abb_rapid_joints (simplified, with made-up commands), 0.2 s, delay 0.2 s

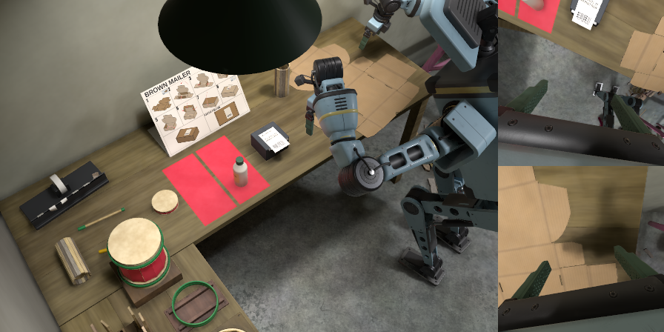R joints 118 32 -80 88 73 -87 51, 630 -168 104, 22 3 -98, 6 -100 -1, 110. L joints 149 79 -82 111 106 -116 36, 411 435 288, 0 0 -100, 0 -100 0, 110. Torso joints 257. Base. Camera -199 1354 1531, 42 -41 -81, -73 -69 -3
T_ROB_R: MoveAbsJ [117.9,32.5,-79.6,88.1,73.4,-87.2,50.9], v10, fine, tool0;
T_ROB_R: g_MoveTo 110.0;
T_ROB_L: MoveAbsJ [148.5,79.1,-82.5,111.2,105.9,-115.7,36.2], v10, fine, tool0;
T_ROB_L: g_MoveTo 110.0;
Set_torso [257.4];
Set_base [0.0,0.0,0.0];

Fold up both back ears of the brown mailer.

T_ROB_R: MoveAbsJ [118.0,32.4,-79.4,86.9,76.2,-91.3,53.5], v30, fine, tool0;
Set_base [-0.1,0.2,0.0];
